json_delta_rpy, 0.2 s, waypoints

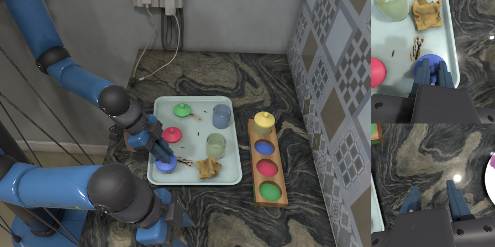R 564 -300 150, 50 0 -86, 0 -100 -1, 45. L 491 -47 72, 55 -12 -83, -22 -98 0, 16. Base. Camera 588 -517 752, -6 66 -75, 100 8 -1

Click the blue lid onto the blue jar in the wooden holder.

{"right": {"position": {"x": 0.0, "y": 0.1, "z": 0.0}}, "left": {"position": {"x": 16.8, "y": 17.1, "z": 43.7}, "rotation": {"roll": 0.0, "pitch": 0.0, "yaw": 1.5}, "grip": 0.00}, "base": {"forward": 0.0, "left": 0.1, "turn_left": 0.0}}
